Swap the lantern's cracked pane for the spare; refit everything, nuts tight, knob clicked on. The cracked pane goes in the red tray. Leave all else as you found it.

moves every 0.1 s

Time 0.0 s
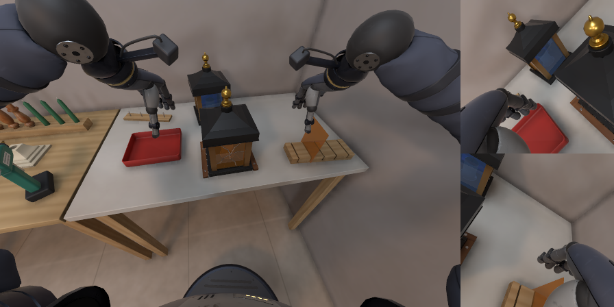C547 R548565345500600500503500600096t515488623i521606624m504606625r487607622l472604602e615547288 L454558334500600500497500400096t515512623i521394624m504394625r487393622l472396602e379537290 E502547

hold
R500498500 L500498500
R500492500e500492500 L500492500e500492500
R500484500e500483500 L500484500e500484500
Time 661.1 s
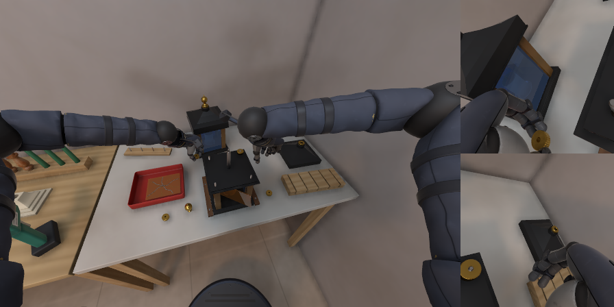C545 R523598346502600500569499573033t515522624i524571625m506571625r490540566l479539559e582533309 L459625369499600500458500409018t515469624i523436624m506436625r490457556l478458551e392543301 E500545

R485495510500537500500e448474507 L493547506500522499500t501482494i499507498m499510496e500534504
R485496510500537500500e452486506 L495534505501516499500m499509496e500529502
R485498510500537500500e458502507 L498518503501509499500t501483494i499506498e500519500
R486500510500537500500e460504505 Lt501484495
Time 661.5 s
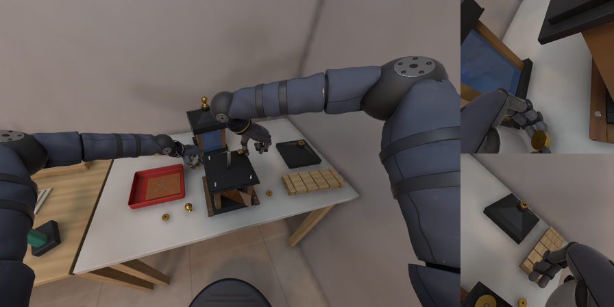C545 R517597351501600499596499526033t515522624i524571625m506571625r490540566l479539559e562528312 L457640371500600501437501422018t515469624i524436624m505436625r490457556l478458551e392554302 E500545

R486500510501537500500e461506504 L500499501500500500500t501483494i499507498
R485500510501536501500e465517506 Lt501480493i499509498m500510496
R485501510501536501500e469525506 Lt501479492i499509497m500511495
R486502510501535500500e467520502 Li498510497
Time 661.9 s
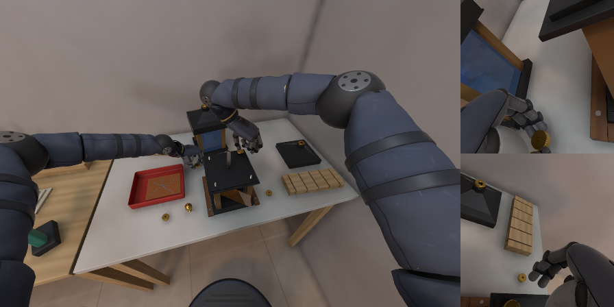C545 R510597355500600500596499472033t515522624i524571625m506571625r490540566l479539559e546534315 L457640371500600501437501422017t515468624i524436625m505436625r490457556l478458551e392554302 E500545

R489503508500530500500e466509498 Lt501480493i498509497
R491503506501522501500e473502496 Lm500511496
R495501503501511501500 Lt501479493
hold
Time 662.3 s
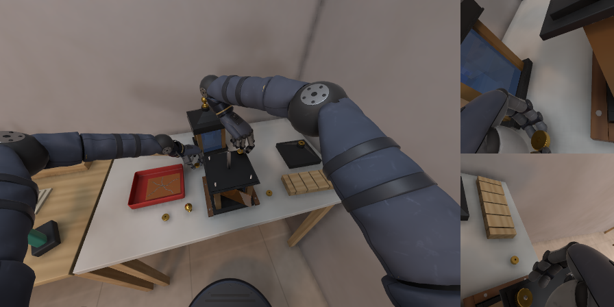C545 R506598357500600500582500442033t515522624i524571625m506571625r490540566l479539559e535537313 L457640371500600501437501422017t515468624i524436625m505436625r490457556l478458551e392554302 E500545

R502500500500500500500 Lt501481494
L501500500t500482494i499508498m501510496
R500500500 Lt500483494
Lt500483495i499507498m500509497
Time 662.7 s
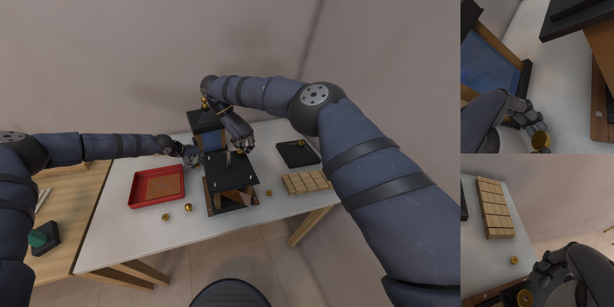C545 R506598357500600500582500442033t515522624i524571625m506571625r490540566l479539559e535537313 L457640371500600501437501422018t515469624i524436625m506436625r490457556l478458551e392554302 E500545

L500500499t500485495i499506498m500508497
R499500500 Lt500486496
Lt500487496i499505498m500508497
L500500499i499505499
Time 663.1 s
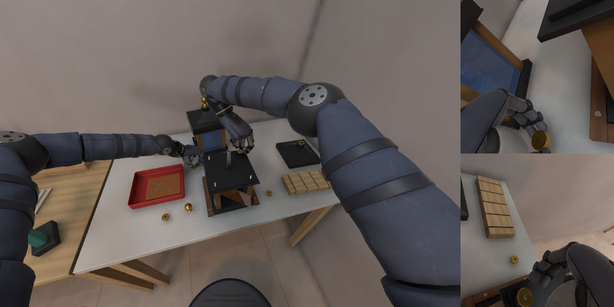C545 R506598358500600500582500442033t515522624i524571625m506571625r490540566l479539559e535537313 L457640371500600501437501422018t515469624i524436625m506435625r490457556l478458551e392554302 E500545

hold
Rt500501500i500499500m500499500 Lt501486496
R501504499t501505499i499498500m500497499r500500499 L501503500
R502510499t500501500i499500500m500499500r500499500e506509503 L501507500501500500500t501488496m500507497
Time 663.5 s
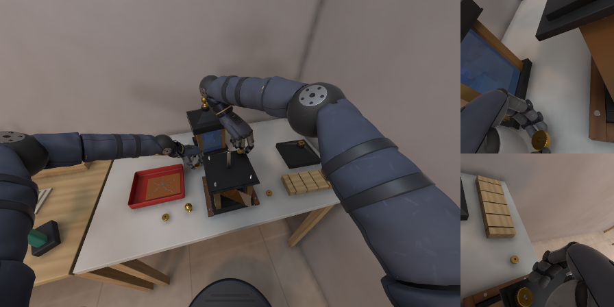C545 R506599357500600500582500442031t515524624i524570625m506570625r490540566l479539559e535537314 L457641371500600501437501422018t515469624i524436625m506435625r490457556l478458551e392555302 E500545

R502514500i499500500r500499500e506512503 L500510499t500489497
R501514500r500500501e503510502 L500510500501500500500i499504498
R500509500i501500500r500501500e500506501 L500507500t500488496i499505498
Lt500486496m500507497
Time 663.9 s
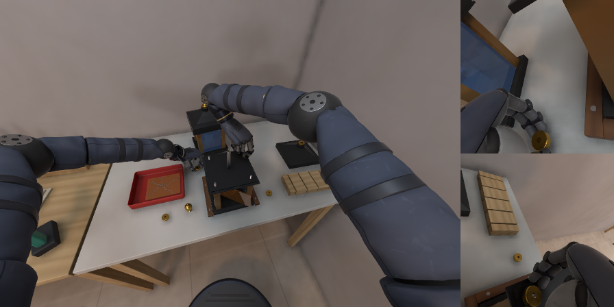C545 R506604357500600500582500442031t515524624i523570625m506570625r490540566l479539559e536541314 L457645371500600502437502422018t515469624i524436624m506436625r490457556l478458551e393557302 E500545

L500501499t501482494i499507498m500509496
Rt500501500i500499500m500498500 Lt501481494i499508498m500510496
R500500500t500505500i500495500m500495500 Lt500491498i499504499m500505499
Lt500501500i500499500m500499500
